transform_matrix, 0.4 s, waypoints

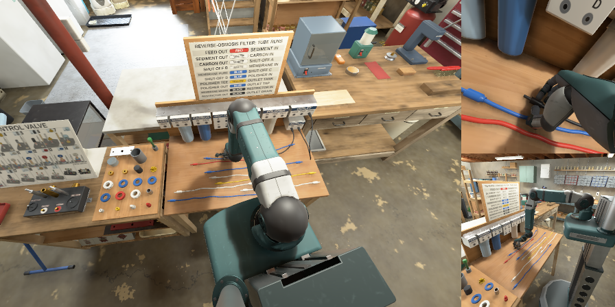R 589 3 -3, 13 28 -95, 91 -42 0, 8, tips 17 28 105, 19 58 108, 6 43 74. Base. Head -18 58. Camera 5 151 980, 50 -16 -85, -31 -95 0
matrix: 0.404 0.906 0.129 0.589 0.862 -0.424 0.279 0.003 0.307 -0.001 -0.952 -0.003; gripper: 0.008; thumb: 0.017 0.028 0.105; index: 0.019 0.058 0.108; middle: 0.006 0.043 0.074
base: 0.000 0.000 0.000
head: -0.314 1.017

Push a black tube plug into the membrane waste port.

matrix: 0.405 0.905 0.132 0.588 0.861 -0.426 0.276 0.002 0.306 0.002 -0.952 -0.005; gripper: 0.007; thumb: 0.017 0.025 0.106; index: 0.020 0.050 0.107; middle: 0.006 0.044 0.073
